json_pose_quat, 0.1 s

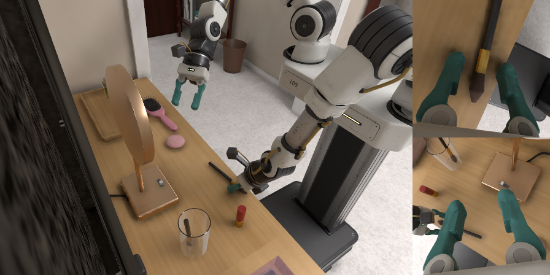R 502 -157 251, 57 47 -67, 63 -78 -1, 36. L 409 -17 19, 9 -50 -86, -98 -18 0, 36. Camera 781 359 644, -42 -63 -66, -85 53 4
{"right": {"position": [0.502, -0.157, 0.251], "rotation": [0.139, -0.863, -0.304, -0.379], "gripper": 0.036}, "left": {"position": [0.409, -0.017, 0.019], "rotation": [0.168, 0.741, -0.618, 0.202], "gripper": 0.036}}

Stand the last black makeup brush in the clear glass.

{"left": {"gripper": 0.000}}
